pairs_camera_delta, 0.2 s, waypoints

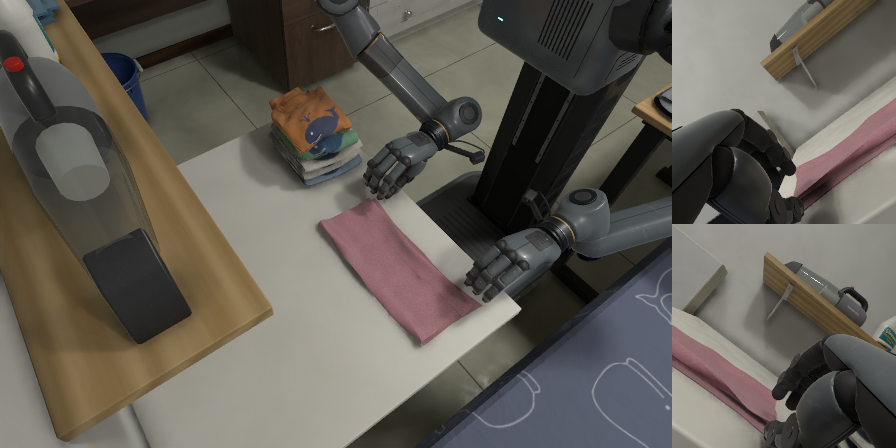R 97 -64 928, -55 76 34, -56 -4 -83, 21, tips 17 28 123, 25 66 125, 6 66 124, -14 66 121. L 248 101 810, -59 72 37, 59 7 80, 21, tips 17 -28 123, 25 -66 125, 6 -66 124, -14 -66 121. Base. Camera 1496, 0 -57 -82

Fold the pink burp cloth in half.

R: position x=+8 y=-5 z=+2 rotation rx=+0.7 ry=+0.8 rz=-0.6 grip=+2 thumb thumb_x=+0 thumb_y=-1 thumb_z=+0 index index_x=+0 index_y=+1 index_z=+0 middle middle_x=+0 middle_y=+1 middle_z=+0 ring ring_x=+0 ring_y=+1 ring_z=+0 | L: position x=+8 y=-6 z=+2 rotation rx=+0.7 ry=+0.8 rz=-0.5 grip=+1 thumb thumb_x=+0 thumb_y=+0 thumb_z=+0 index index_x=+0 index_y=+0 index_z=+0 middle middle_x=+0 middle_y=+0 middle_z=+0 ring ring_x=+0 ring_y=-1 ring_z=+0 | base forward=+0 left=+0 turn_left=+0.0
